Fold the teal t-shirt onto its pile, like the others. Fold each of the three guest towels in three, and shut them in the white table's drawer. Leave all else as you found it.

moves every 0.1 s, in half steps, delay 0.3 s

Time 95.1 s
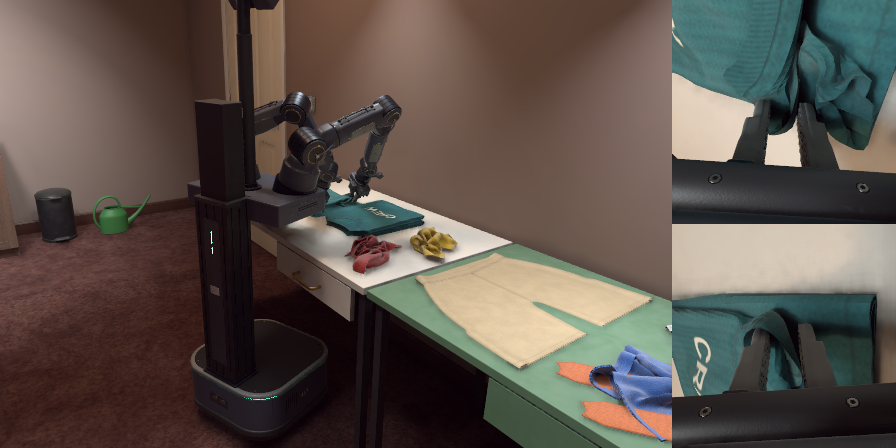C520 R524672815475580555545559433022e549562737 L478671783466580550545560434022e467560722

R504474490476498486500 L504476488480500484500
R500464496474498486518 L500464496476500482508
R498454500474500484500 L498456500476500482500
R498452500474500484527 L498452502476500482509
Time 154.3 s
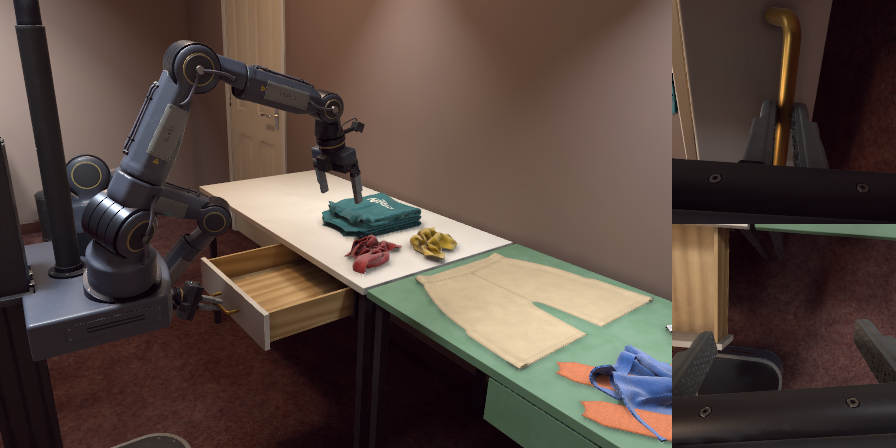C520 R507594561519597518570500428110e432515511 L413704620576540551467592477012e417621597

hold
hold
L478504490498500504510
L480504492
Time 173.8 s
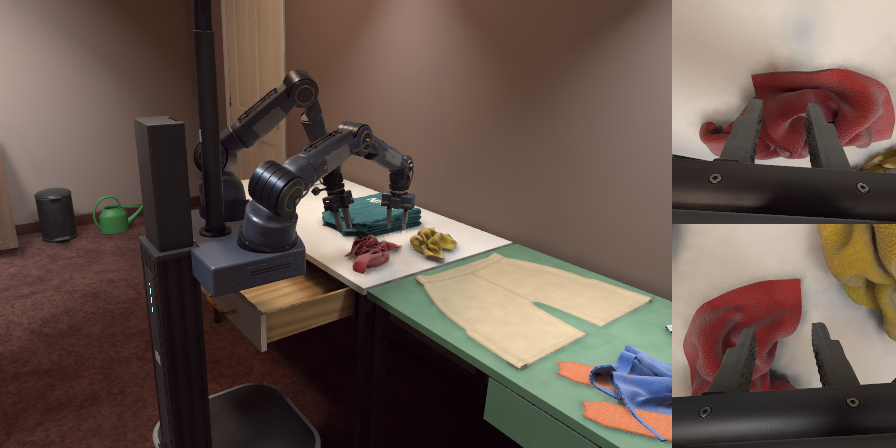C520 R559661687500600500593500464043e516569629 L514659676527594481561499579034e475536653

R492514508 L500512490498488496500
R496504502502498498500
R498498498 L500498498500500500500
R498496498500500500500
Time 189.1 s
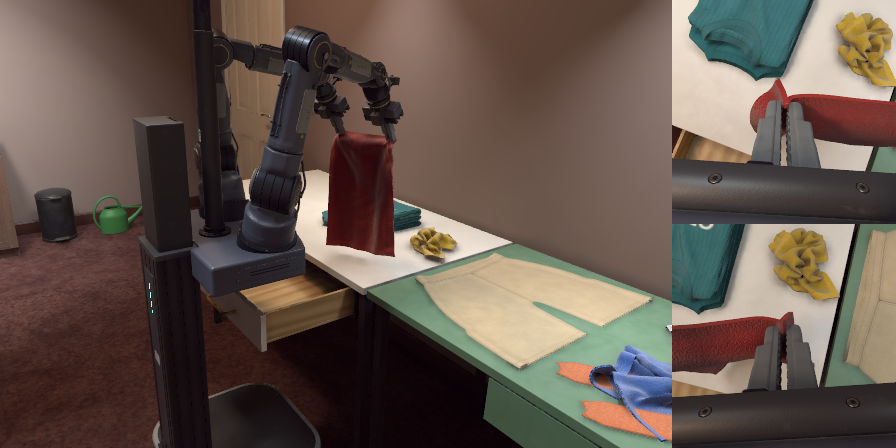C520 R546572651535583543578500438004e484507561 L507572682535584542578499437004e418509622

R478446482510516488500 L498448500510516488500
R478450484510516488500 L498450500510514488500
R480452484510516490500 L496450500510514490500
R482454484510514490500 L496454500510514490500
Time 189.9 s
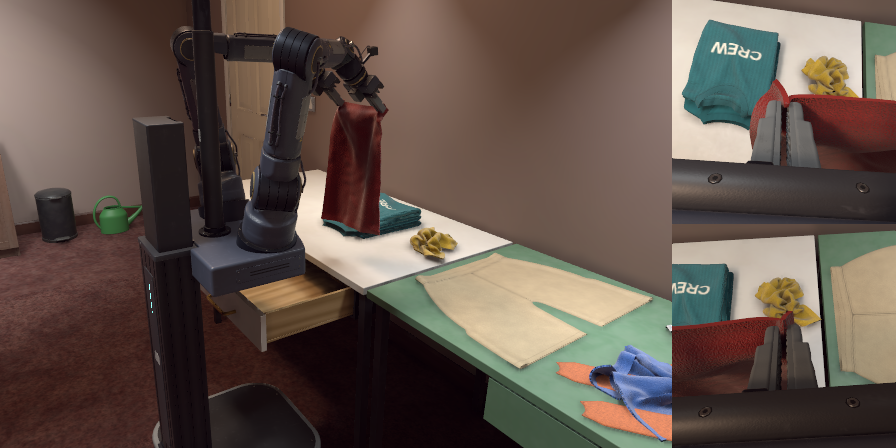C520 R536548643559567544560500420004e482509541 L507548683560567543559500419004e398507629

hold
R500500498
hold
hold
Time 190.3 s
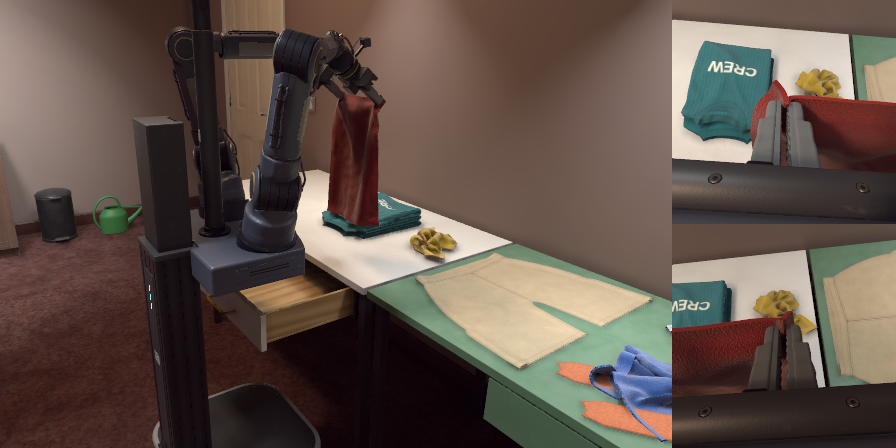C520 R535544642563565543556500417004e482510540 L507544683563564543556500417004e396507630

hold
hold
hold
hold
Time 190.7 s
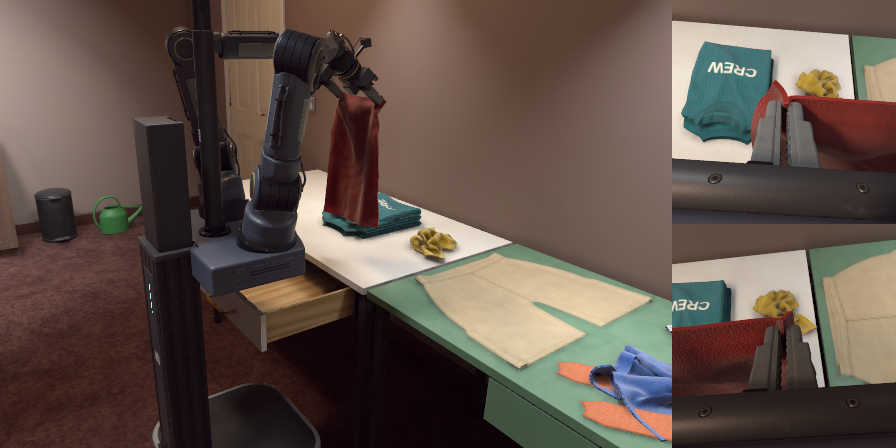C520 R535544642563565543556500417004e482510540 L507544683563564543556500417004e396507630

hold
hold
hold
hold
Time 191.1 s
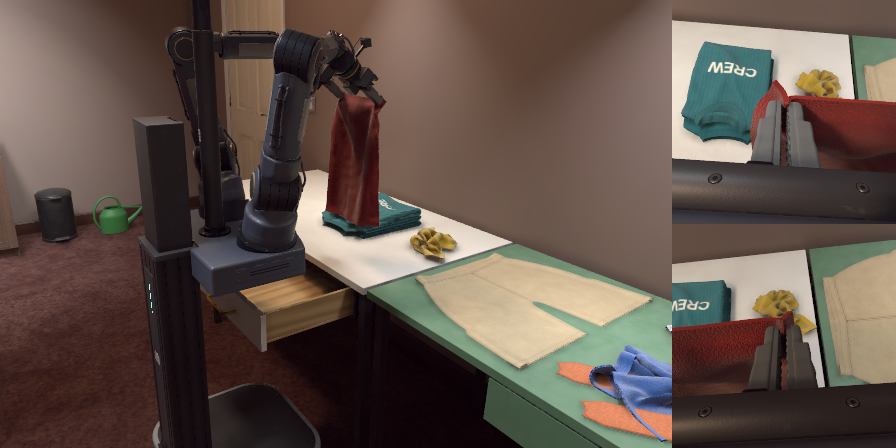C520 R535544642563565543556500417004e482510540 L507544683563564543556500417004e396507630

hold
hold
hold
hold
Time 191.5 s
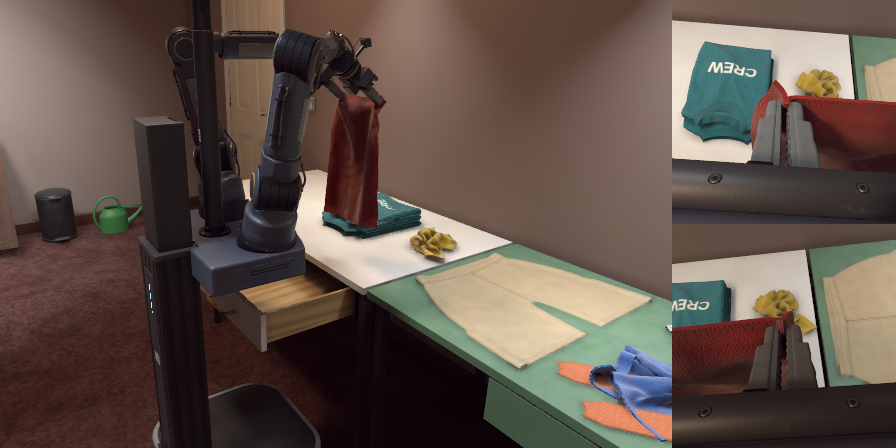C520 R535544642563565543556500417004e482510540 L507544683563564543556500417004e396507630

hold
hold
hold
hold
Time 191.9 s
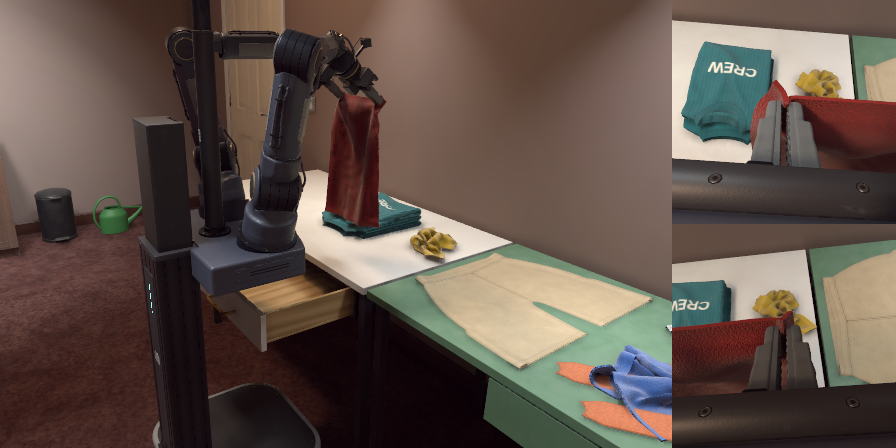C520 R535544642563565543556500417004e482510540 L507544683563564543556500417004e396507630

hold
hold
hold
hold
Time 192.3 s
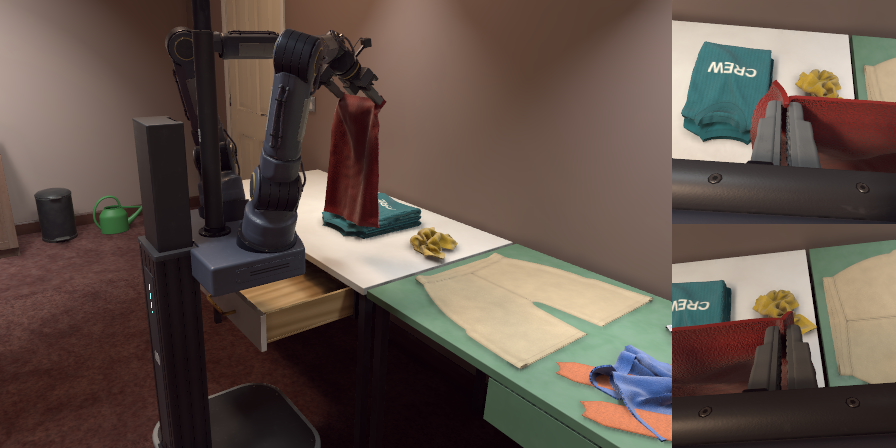C520 R535544642563565543556500417004e482510540 L507544683563564543556500417004e396507630

hold
hold
hold
B500504500
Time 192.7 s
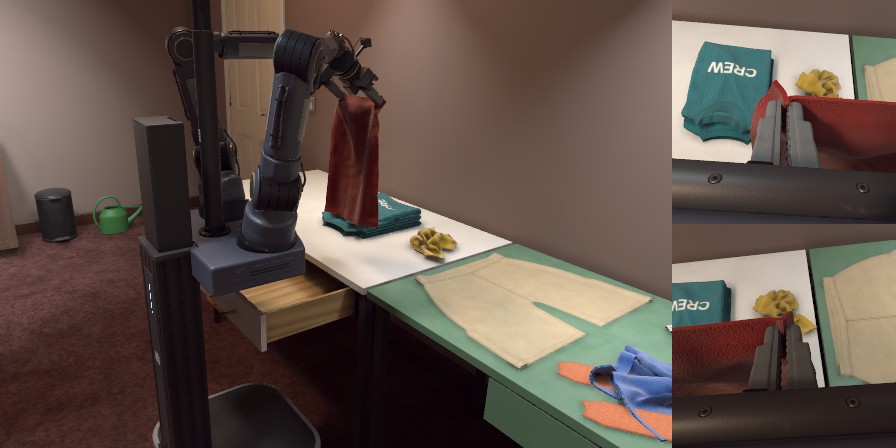C520 R535544642563565543556500417004e482510540 L507544683563564543556500417004e396507630

B500512500
B500522500
B500532500
R494498506500502498500 B500539501
B500547501
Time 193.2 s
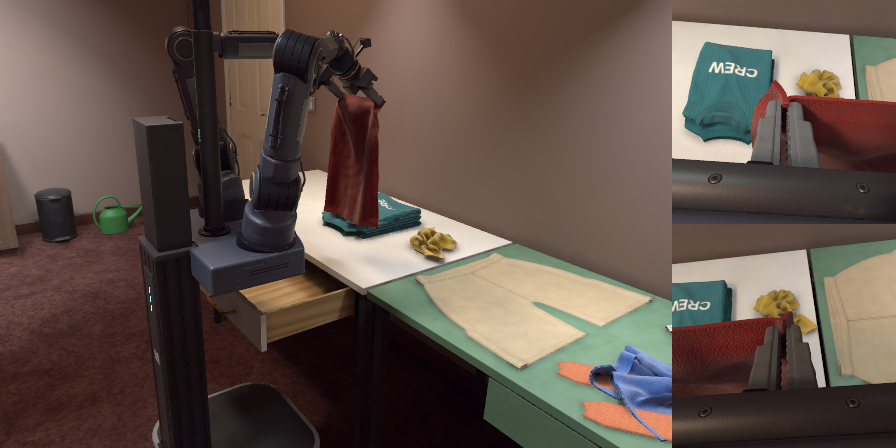C520 R534544643563565543556501417004e481510542 L506544684563564543556500417004e395507632

B500553500
R498498498500500500500 B500559500
B499562501
B499566501
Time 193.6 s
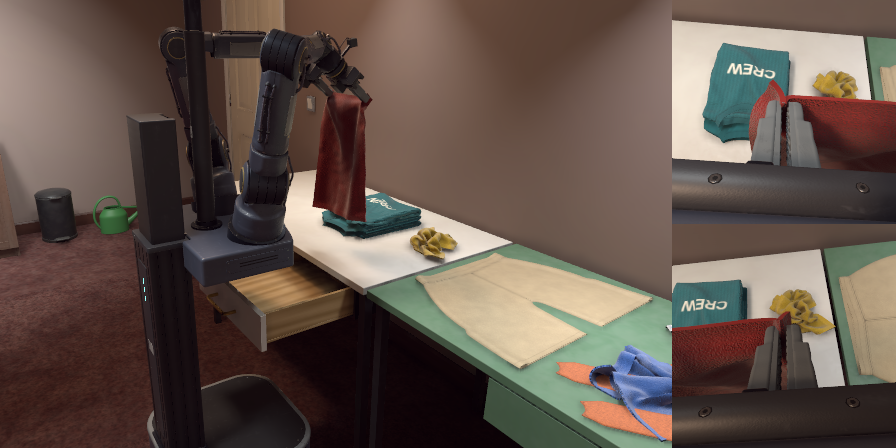C520 R523544660563564543556500417004e468509562 L495544701563564543556500417004e382507651

B500567501
B500569501
B500566501
B500566500
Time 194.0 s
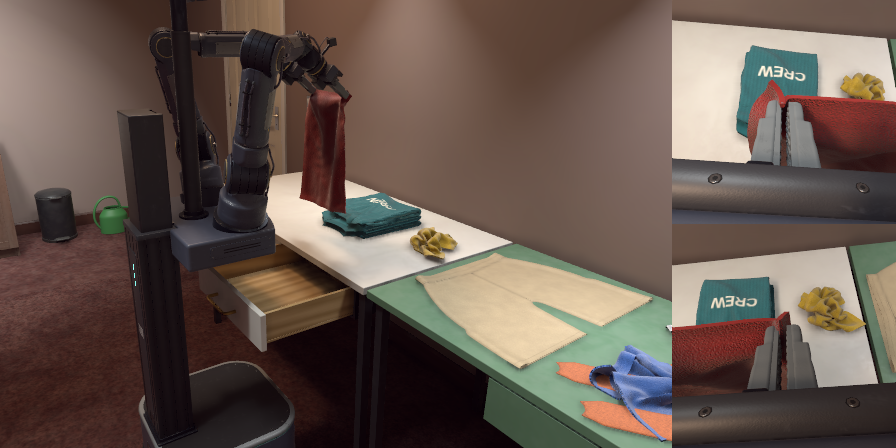C520 R509544680563564543556500417004e456510578 L481544721563564543556500417004e370507668

B500561500
B500555501
B500549501
B500542500
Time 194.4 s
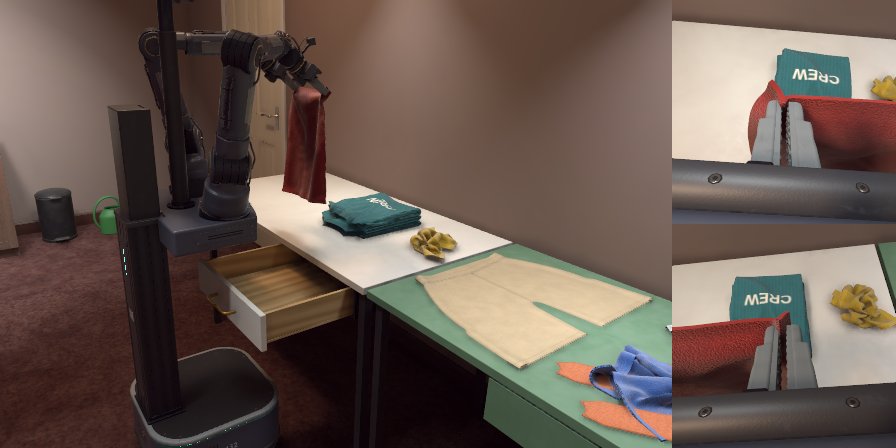C520 R490544709563564543556500417004e436510609 L462544749563564543557500418004e350507698

B500535500
B500527500
B500517500
B500508500
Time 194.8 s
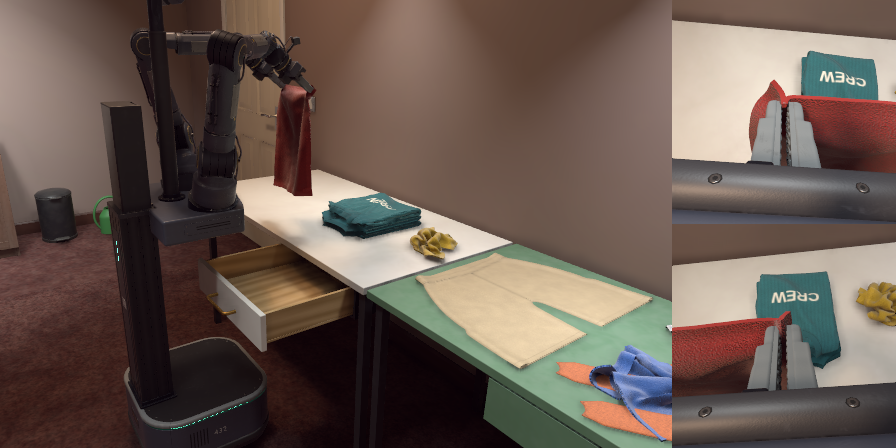C520 R478544726563564543557500418004e425510625 L450544766563564543557500418004e339507714

B501507500
B504516500
B508530500
B512542500
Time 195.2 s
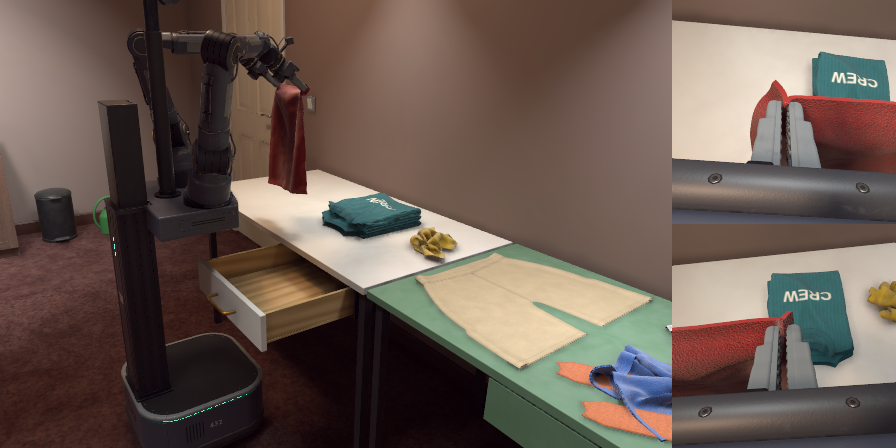C520 R474544731563564543557500418004e422510629 L446544772563564543557500418004e336507719

B515552500
B516556501
B515557501
B515554500
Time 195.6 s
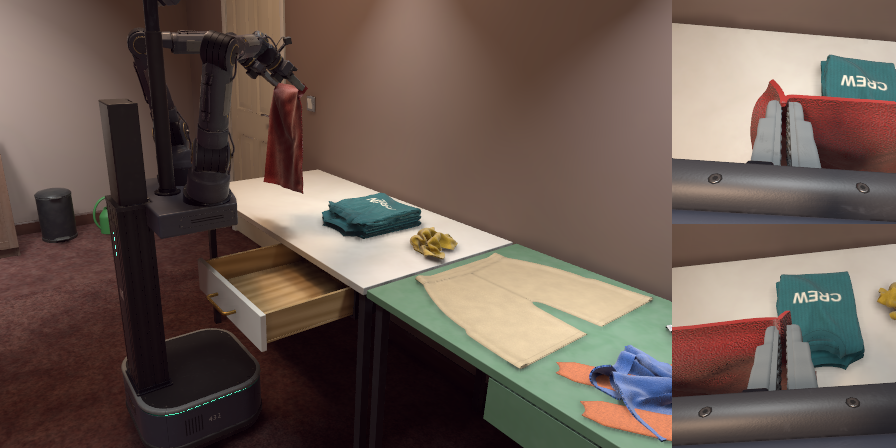C520 R471544742563564544557501418004e418509641 L442544782563564544557500418004e332507730

B514549500
B511540500
B507528500
B504514500
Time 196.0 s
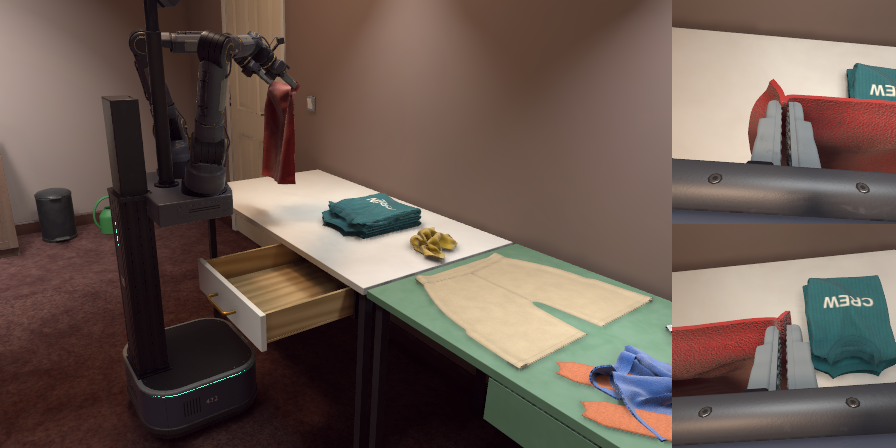C520 R462544767563564544557500418004e410510664 L434544807563564544557500418004e324507753

hold
hold
hold
hold
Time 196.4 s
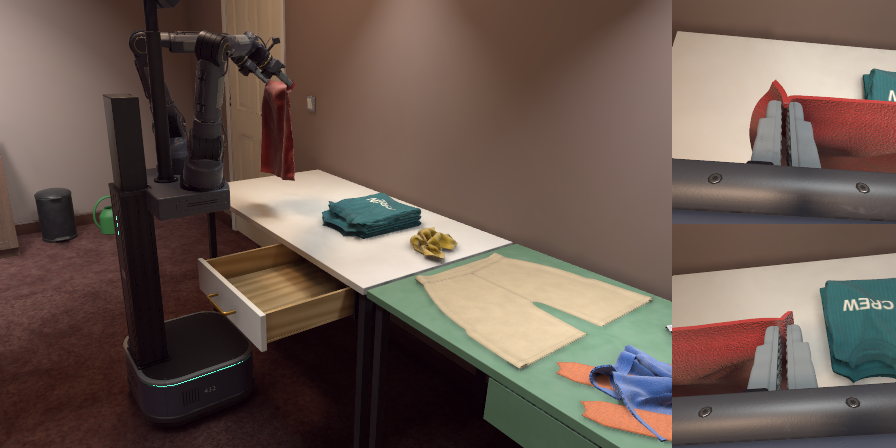C520 R457544780563564543557500418004e406510677 L429544821563564543557500418004e319507766

hold
hold
hold
hold
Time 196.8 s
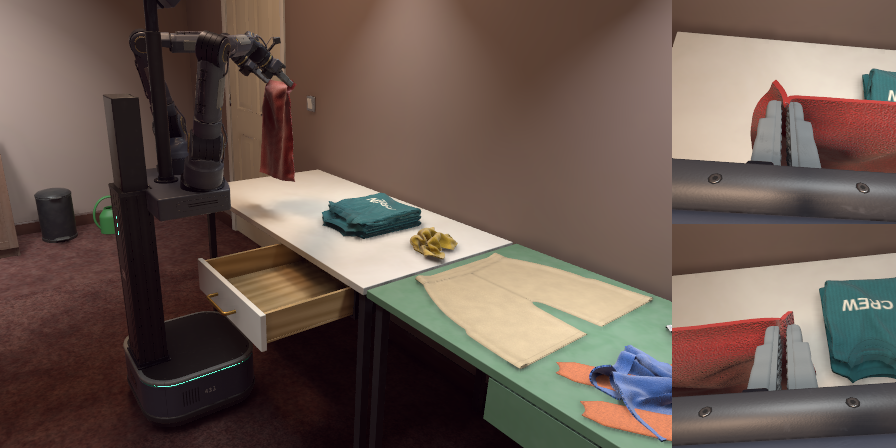C520 R458544779563564544557500418004e406510677 L430544820563564544557500418004e319507766

hold
hold
hold
hold
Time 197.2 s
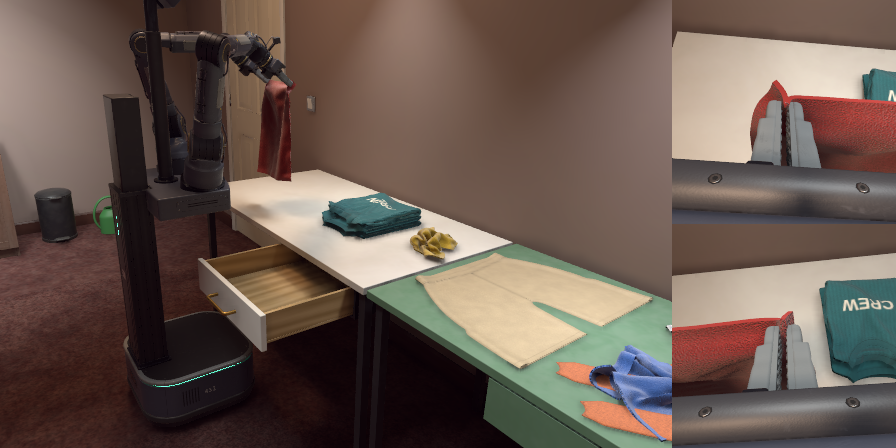C520 R458544779563564544557500418004e406510677 L430544820563564544557500418004e319507766

hold
hold
hold
hold
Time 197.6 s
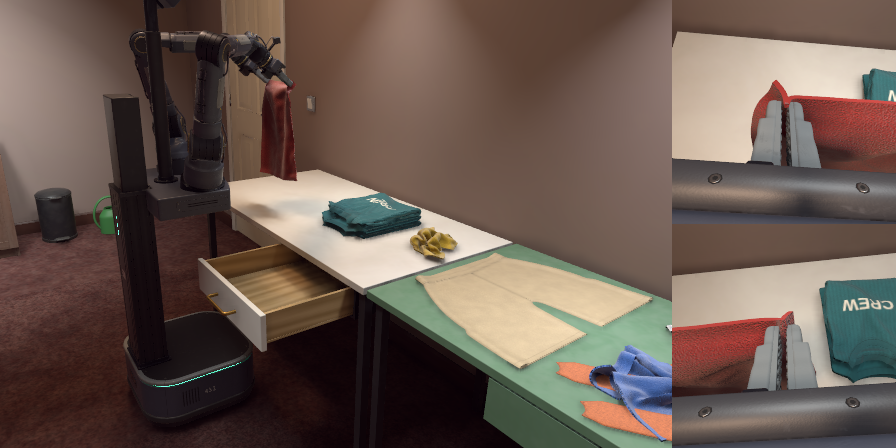C520 R458544779563564544557500418004e406510677 L430544820563564544557500418004e319507766

hold
hold
hold
hold
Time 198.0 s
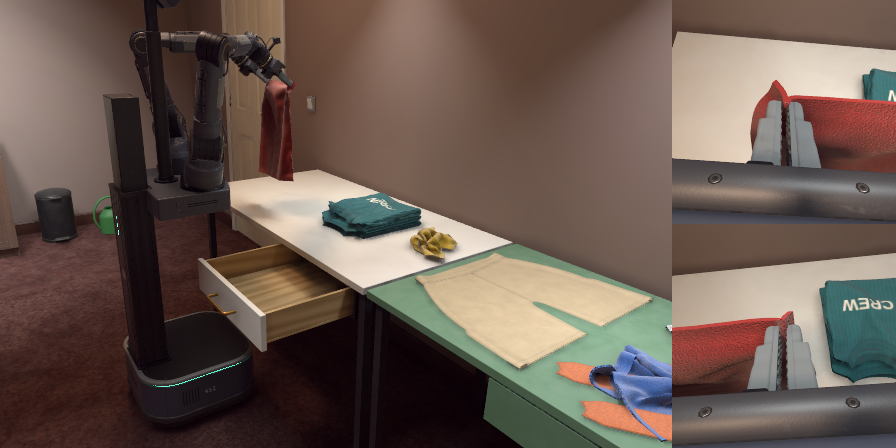C520 R458544779563564544557500418004e406510677 L430544820563564544557500418004e319507766

hold
hold
hold
hold
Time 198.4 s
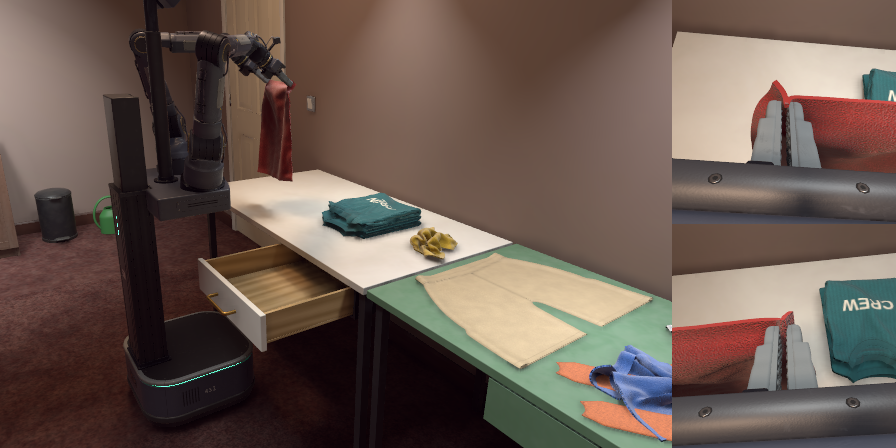C520 R458544779563564544557500418004e406510677 L430544820563564544557500418004e319507766

hold
hold
hold
hold
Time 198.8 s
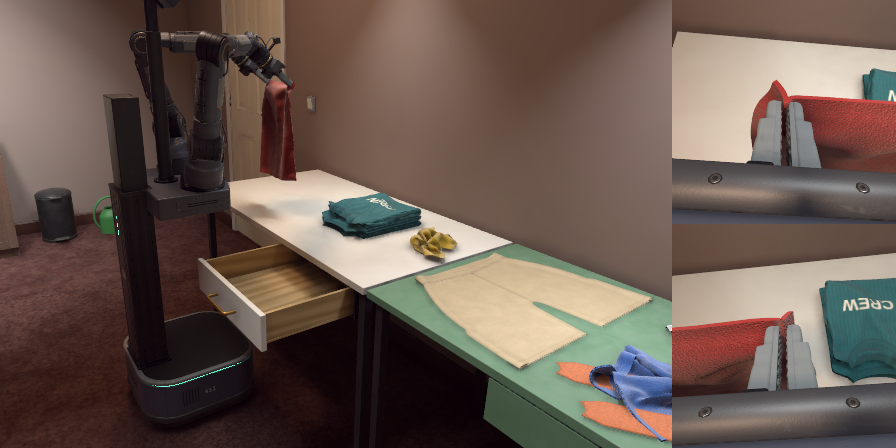C520 R458544779563564544557500418004e406510677 L430544820563564544557500418004e319507766

hold
hold
hold
hold
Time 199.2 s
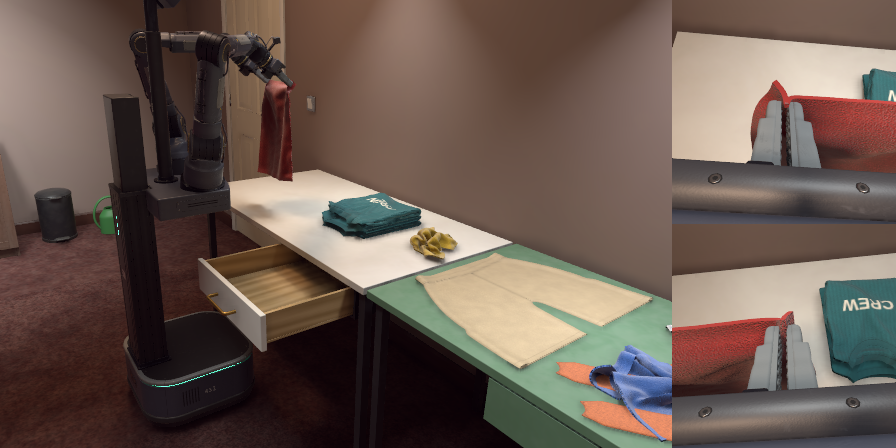C520 R458544779563564544557500418004e406510677 L430544820563564544557500418004e319507766

hold
hold
hold
hold
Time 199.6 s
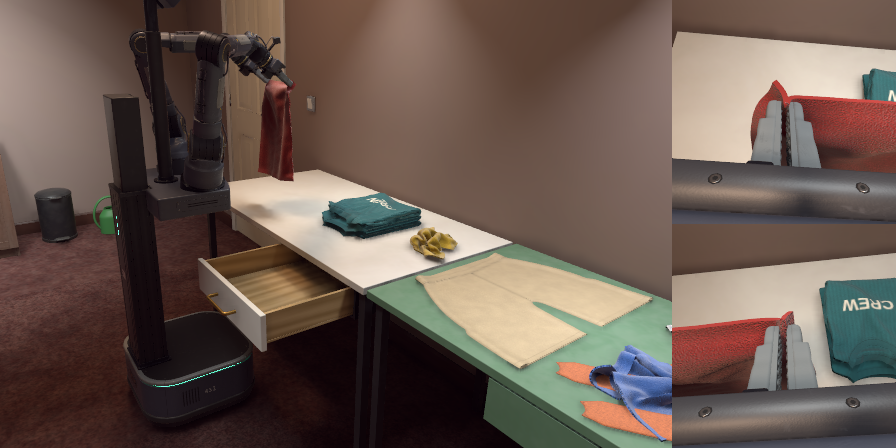C520 R458544779563564544557500418004e406510677 L430544820563564544557500418004e319507766

hold
hold
hold
hold
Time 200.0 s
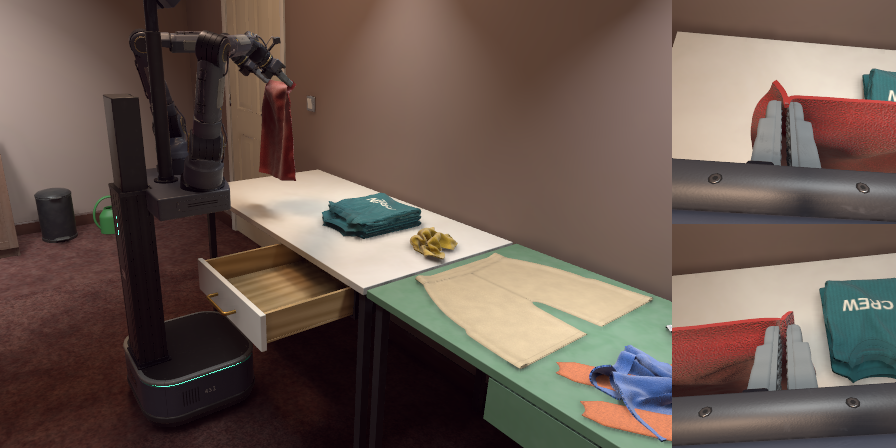C520 R458544779563564544557500418004e406510677 L430544820563564544557500418004e319507766

hold
hold
hold
hold
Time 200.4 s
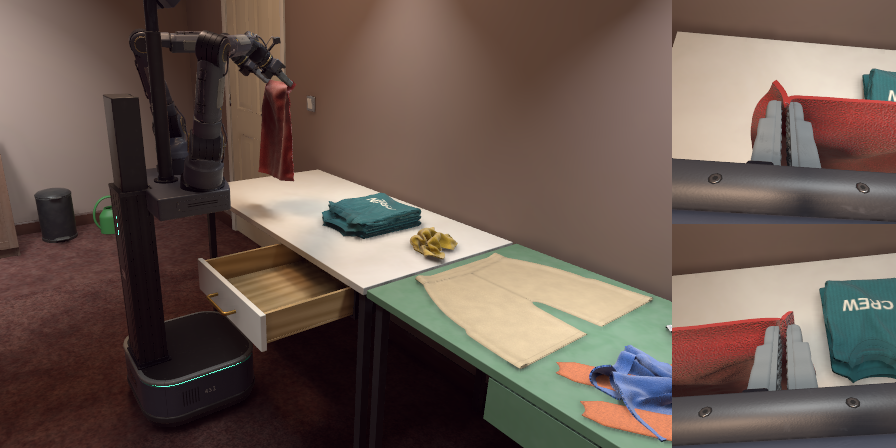C520 R458544779563564544557500418004e406510677 L430544820563564544557500418004e319507766

R484514488498500502500 L484512490498500502500
R468528479496500506500 L470528479496500506500
R462534473494502508500 L464534473496502508500
R462538473494502508500 L464538475494502508500e480510480
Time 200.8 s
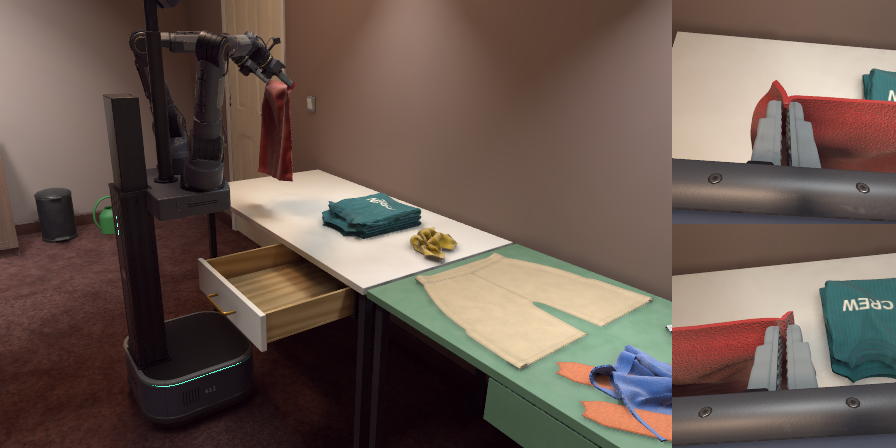C520 R458544779563565544557500418004e406510676 L429545820563564543557500418004e318508766

R464542475494500508500 L464542477492500508500e487512466
R466544475492500508500 L466544475494500510500e493514454
R466550473492502510500 L466550475494500510500e499516450
R464554475492502510500 L466554477492500510500e501518450
